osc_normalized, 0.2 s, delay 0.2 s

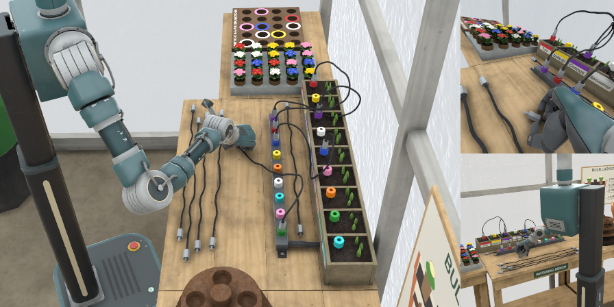R 489 -107 8, -3 38 -92, 100 9 0, 14, tips 17 26 107, 17 68 108, 6 43 74, -10 41 67, -22 39 60. Base. Camera -40 -1353 1192, 28 69 -67, 92 -40 -3

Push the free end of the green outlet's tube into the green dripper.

[0.000, 0.002, -0.014, 0.000, 0.000, 0.000, 0.70, 0.000, 0.000, 0.000, 0.000, 0.000, 0.000, 0.000, 0.000, 0.000, 0.000, 0.000, 0.000, 0.000, 0.000, 0.000, 0.000, 0.000, 0.000]
